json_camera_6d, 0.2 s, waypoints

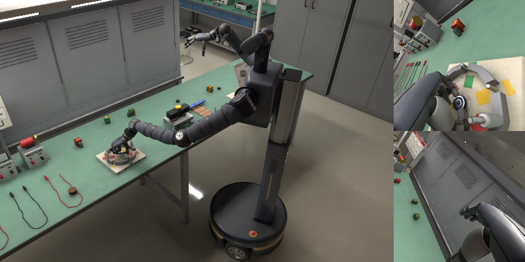R -13 -493 1951, -40 64 66, -90 -39 -18, 96, tips 15 -12 123, 21 106 124, 4 106 125, -13 107 122, -28 104 102. L -438 137 1831, 0 89 45, 100 0 0, 14, tips 17 -26 107, 17 -65 108, 6 -45 63, -10 -42 56, -22 -42 51. Base. Camera 1997, 1 -81 -59
{"right": {"position": [-0.013, -0.493, 1.951], "rotation": [-0.139, 0.666, -0.733, -0.905, -0.386, -0.180], "gripper": 0.096, "thumb": [0.015, -0.012, 0.123], "index": [0.021, 0.106, 0.124], "middle": [0.004, 0.106, 0.125], "ring": [-0.013, 0.107, 0.122], "little": [-0.028, 0.104, 0.102]}, "left": {"position": [-0.438, 0.137, 1.831], "rotation": [-0.005, -0.447, 0.894, 1.000, -0.005, 0.003], "gripper": 0.014, "thumb": [0.017, -0.026, 0.107], "index": [0.017, -0.065, 0.108], "middle": [0.006, -0.045, 0.063], "ring": [-0.010, -0.042, 0.056], "little": [-0.022, -0.042, 0.051]}, "base": [0.000, 0.000, 0.000]}

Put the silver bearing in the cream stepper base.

{"right": {"position": [-0.013, -0.492, 1.950], "rotation": [-0.138, 0.666, -0.733, -0.904, -0.387, -0.181], "gripper": 0.096, "thumb": [0.015, -0.012, 0.123], "index": [0.021, 0.106, 0.124], "middle": [0.004, 0.106, 0.125], "ring": [-0.013, 0.107, 0.122], "little": [-0.028, 0.104, 0.102]}, "left": {"position": [-0.438, 0.137, 1.834], "rotation": [-0.005, -0.444, 0.896, 1.000, -0.006, 0.003], "gripper": 0.000, "thumb": [0.017, -0.034, 0.104], "index": [0.019, -0.056, 0.104], "middle": [0.006, -0.045, 0.063], "ring": [-0.011, -0.042, 0.056], "little": [-0.021, -0.041, 0.052]}, "base": [0.000, 0.000, 0.000]}
